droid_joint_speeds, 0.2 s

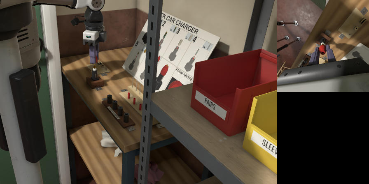R joints -66 108 94 104 73 82 -142, 716 113 965, -2 0 -100, 96 26 -2, 23. Torso joints 641. Base. Camera -182 -533 1447, 78 39 -49, 47 -88 5

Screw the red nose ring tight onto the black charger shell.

[0.00, -0.01, 0.02, 0.01, 0.02, -0.01, -0.01, 0.84, 0.000, 0.000, 0.000, 0.00]
